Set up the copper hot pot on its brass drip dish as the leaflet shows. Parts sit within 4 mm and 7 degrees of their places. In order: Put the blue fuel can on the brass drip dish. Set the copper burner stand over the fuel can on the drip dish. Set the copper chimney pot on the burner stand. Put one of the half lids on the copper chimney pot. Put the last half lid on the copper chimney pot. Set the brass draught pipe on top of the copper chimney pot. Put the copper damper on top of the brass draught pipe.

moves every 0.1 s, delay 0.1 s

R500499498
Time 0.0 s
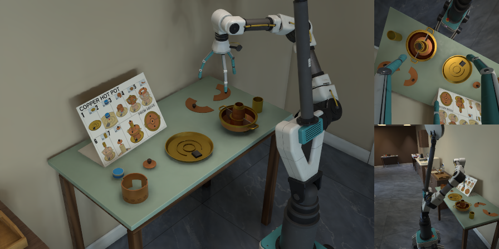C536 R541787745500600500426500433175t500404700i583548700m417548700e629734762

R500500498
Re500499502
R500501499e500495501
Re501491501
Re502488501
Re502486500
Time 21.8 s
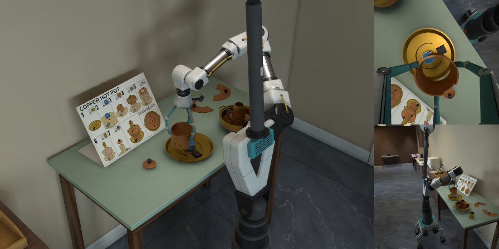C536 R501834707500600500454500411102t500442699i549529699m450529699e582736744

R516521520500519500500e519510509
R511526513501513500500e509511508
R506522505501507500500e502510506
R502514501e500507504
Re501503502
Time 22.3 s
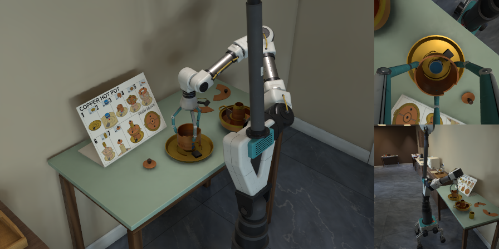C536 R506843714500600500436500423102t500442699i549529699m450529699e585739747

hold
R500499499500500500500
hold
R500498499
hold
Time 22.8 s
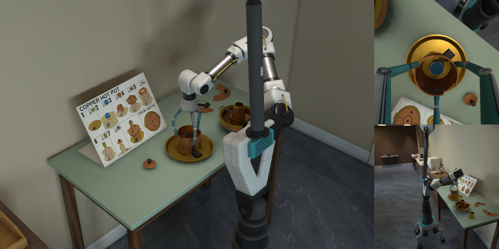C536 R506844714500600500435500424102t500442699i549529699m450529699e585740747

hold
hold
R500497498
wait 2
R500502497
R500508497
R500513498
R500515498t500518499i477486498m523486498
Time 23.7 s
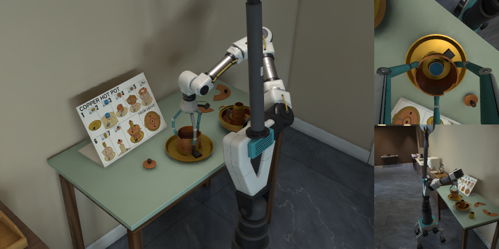C536 R506846714500600500435500424102t500442699i549529699m450529699e584741748

R500510499t500506500i492495500m508495500
R500505498500500501500t500499500i501500500m499500500
Rt500499500i501501500m499501500
Rt500499500i501501500m498501500
R500499499t500498500i502501500m498501500
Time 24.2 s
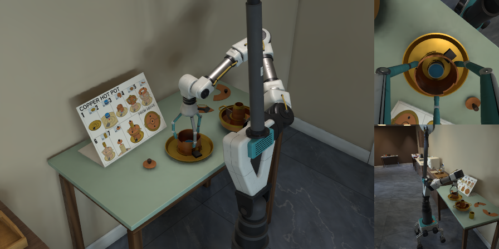C536 R506849714500600500435499424107t500439699i552530699m448530699e584742748

Rt500495500i505503500m496502500
Rt500491500i508504500m493504500
Rt500493500
Rt500497500i503502500
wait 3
R500489499
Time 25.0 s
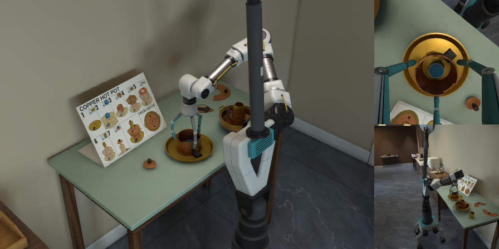C536 R506849714500600500435499424124t500431699i559534700m441534699e584742748

R501479499e509490496
R507469504501502500500
R515465509500504500500t500504500i498499500m503498500
R529466521500507500500t500510500i493496500m507496500
R542469531500509500500t500513500i490494500m511494500e564506503
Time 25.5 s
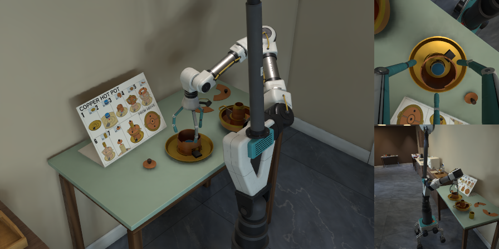C536 R510839717499600500433499426117t500436699i557533700m444532699e592739747

R551473538500511499500t500513500i490494500m511494500
R556476541500512499500t500513500i490494500m511494500e575529505
R557478542500513499500t500506500i491495500m504497500e574539504
R557480543500513499500t500505500i496497500m504497500e571549503
R558482543501513499500t500501500i499499500m501499500e566550498
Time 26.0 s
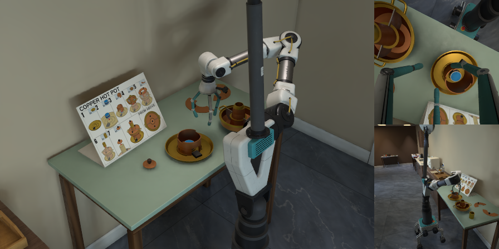C536 R531829734499600499421499438085t500452699i542524699m457525699e622750749

R558483543501513499500t500508499i493496499m509495499
R558485543501513499500t500501500i498499500m502499500
R558486544500513499500t500506500i492495500m508496500
R557489543500513498500t500497501i502501501m498501501
R555494541500512498500m498501500
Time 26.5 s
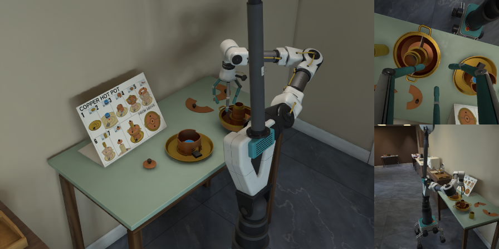C536 R555824752499600499411499454071t500458699i536520699m464521699e645769745

R544503532501510499500i504503500
R532511522501507499500m498501500
R517512511501504499500t500499500
R507509504
hold
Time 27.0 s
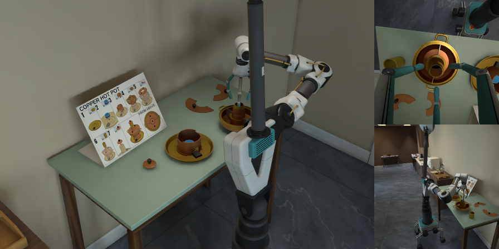C536 R567827762500600499407500462080t500454700i540523700m460523700e653780741

hold
hold
hold
R500504498
R500511498
R500519498
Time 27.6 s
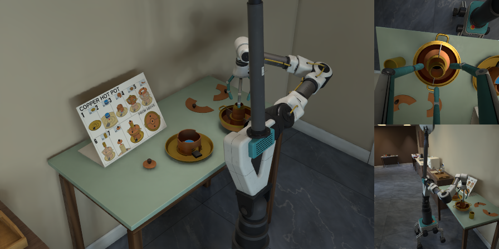C536 R568828761500600500407500463080t500454700i540523700m460523700e653781741

R500525498t500503500i498498500m503499500
R499527498t500504499i495497499m505497499
R500525499t500515498i481489497m519489497
R500518499t500503500i497499500m503498500
R500510499t500504501i497499501m503498501
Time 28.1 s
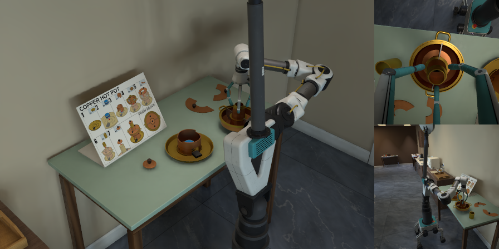C536 R567838761500600500407500463057t500464698i530517698m471517698e655784740

R500505499t500503501i502501501m498501501
Rt500505500
Rt500505500i501500500
Rt500510498i487492498m512493498
Rt500525493i468482490m531482490
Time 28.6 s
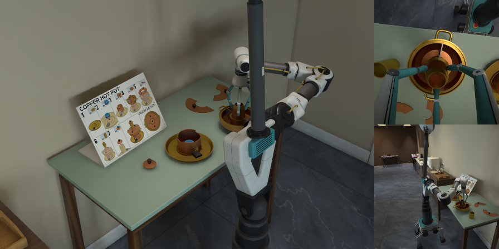C536 R568840762500600500407500463057t500466699i531518699m470517699e655784740

Rt500538486i453472480m547473480
Rt500540485i451471478m548472478
R499497498t500539486i452471478
R498488497500499500500t500538487
R495478495500497500500i452470478
R487467488501491500500t500537487
R477461480501485500500
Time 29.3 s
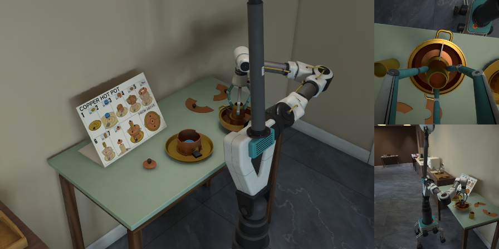C536 R567838761500600499408500461053t500469698i529519699m472517699e654782741

R469459473501479500500
R464463471500477500500e472463513
R463468470500475500500i453468478e473463511
R463473470500475500500e472463509
R463477469500475500500
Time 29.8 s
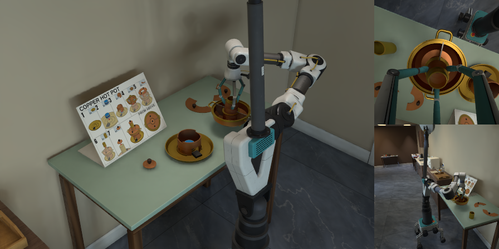C536 R554824751500600500423500436053t500469698i530518699m472517699e642767746

R463479469500475500500
R463480469499475500500
R463481469499475500500
R463481470499475501500e465472503
R463482469500475501500e465474502
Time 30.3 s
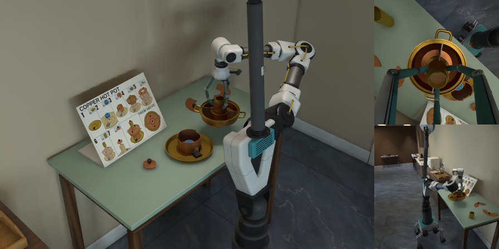C536 R539818740501600500450500413053t500469698i530518699m472517699e627754749

R463483469500475501500e464476501
R463483469500475500500e462478501
R463485470500475500500e461480500
R463485470500474500500e461482499
R463488469500474500500e460484498
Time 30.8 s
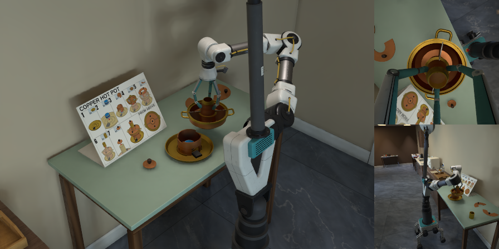C536 R524812728501600500483500401053t500469698i530518699m472517699e610744749

R463490469500475501500e460488498
R464494470500476501500e460490497
R466499471500477501500e463494498
R474508477500482500500e470500500
R481515483500487500500t500537488i452469477m546471478e478506503
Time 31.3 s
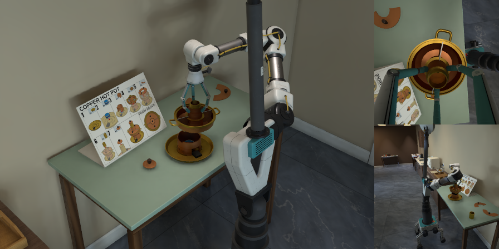C536 R509811717500600500518500402053t500469698i530518699m472517699e593739747

R490515491500493500500e489507504
R496509496e496506503
R499503497e501503502
Re501502501
hold
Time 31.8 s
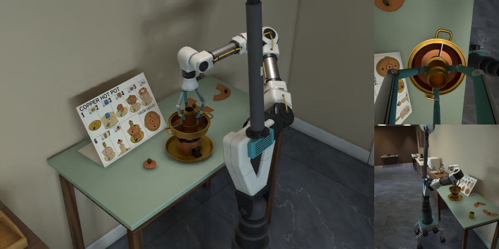C536 R506817714500600500526500404053t500469698i530518699m472517699e590740748

hold
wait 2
R501502500499500500500
R501507501498500500500
R501512501
R500514500t500528492i463475485m536477485
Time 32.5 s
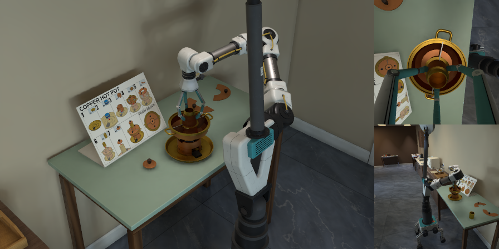C536 R506819714500600499526499404053t500469698i530518699m472517699e590742749

R500511498t500510498i487491497m513492497
R500506498t500499500i501500500m499500500
Rt500499500i501501500m499501500
Rt500499500i501501500m499501500
Rt500499500i501501500m499501500
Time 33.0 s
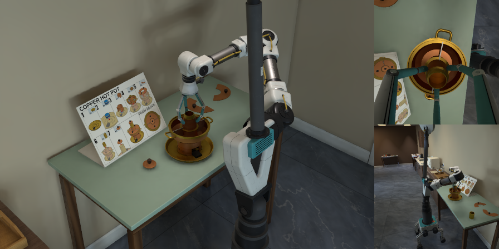C536 R506822714500600498526498404058t500466698i532519699m470518699e590744750

Rt500495500i505502500m495503500
Rt500492500i506503500m493504500
Rt500493501i504502500m495503500
R500497498t500497501i501500500m498501500
R500489498e504495498
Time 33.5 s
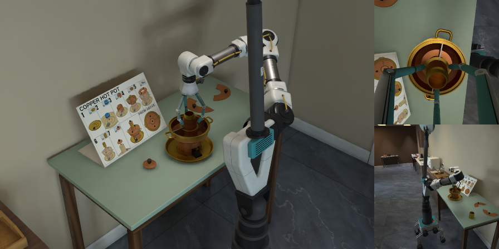C536 R506823714500600498526498404073t500458699i537522699m464522699e590744750

R500477499e504490495
R501463501e507486493
R503455506t500503500i498499500m502498500
R509460521t500508500i493496500m507495500
R516471539t500512500i490494500m510494500
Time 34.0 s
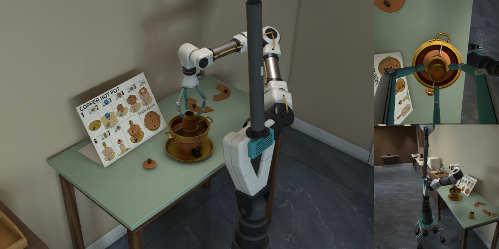C536 R506810717500600499526499404066t500461699i535520699m466520699e593739748

R523487554t500512500i490494500m510494500e535516508
R526499562t500504499i496498499m504498499e537523510
R527508564501499500500t500516496i480489495m520489495e536524509
R527513565t500502500i497498500m503499500
R527516564t500509498i489493497m511493497
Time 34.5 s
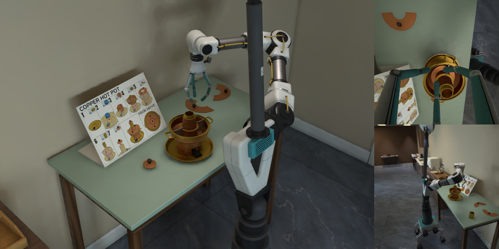C536 R516809741500600498527498404024t500480697i516509697m485509697e607747751

R528518564t500493502i507504503m492504503
R527519563e524525505
R527520563t500494502e523522503
R526521563
R526522563
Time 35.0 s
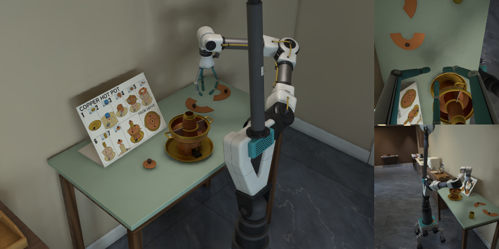C536 R527817767500600498527498404039t500473699i522513700m477513700e617757753

R527523563
R526523562502499500500e508517503
R527523562e507514502
R526523562
R526524562
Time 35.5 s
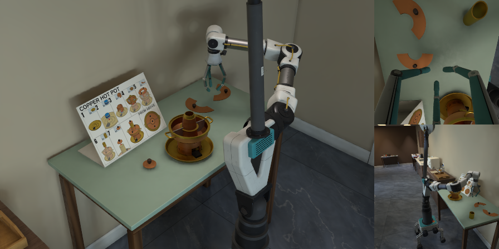C536 R538827793500600499528499404040t500473699i523513700m477513700e620764754

R526524562
R526525562
R526525561e483509506
R526526561e479507507
R526527560502499500500
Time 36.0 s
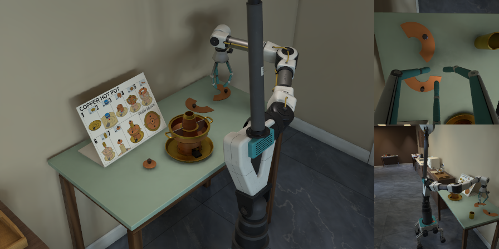C536 R548838819500600498528498404040t500473699i523513700m477513700e616768756

R525528559
R523530555
R518529543
R513527529
R507519514
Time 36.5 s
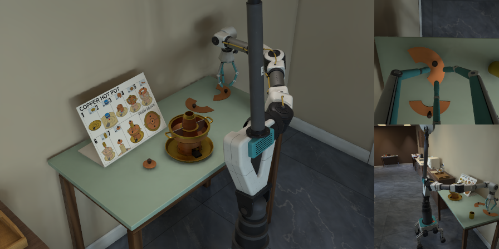C536 R557850840500600499529499404040t500473699i523513700m477513700e603774759

R503511505
hold
hold
hold
hold
hold
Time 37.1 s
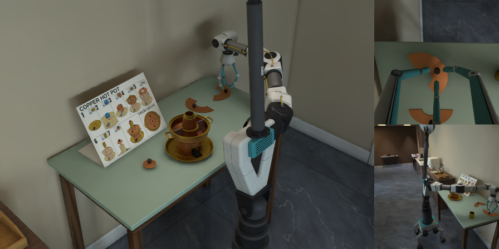C536 R557854842500600500529500404040t500473699i523513700m477513700e601776759

hold
R501498496
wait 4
R500503497
R500509496t500503500i497499500m503499500
R500515496t500505500i496498500m504498500
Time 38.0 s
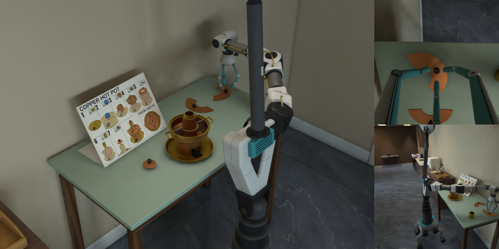C536 R557854842500600500529500404040t500474699i523513700m477513700e602776759

R501518497t500505500i495497500m505497500e493507501
R501515497t500505500i496497500m504497500e492507502
R500509498t500505500i495497500m504497500
Rt500505500i495497500m505498500
Rt500505500i495497500m505498500
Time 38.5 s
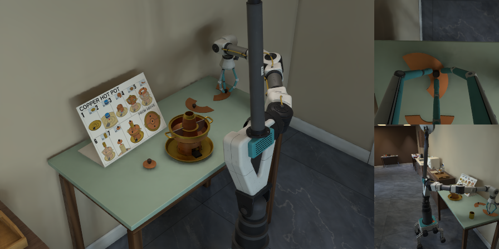C536 R557860841500600500529500404023t500482699i515509700m484509700e602778760

Rt500505500i495497500m505498500
Rt500499500i495497500m504497500
Rt500504499i494497498m505497498
Rt500513495i485491493m515491493
R500494496t500522492i476486488m524486488
R500486493t500523491i473484486m527485487
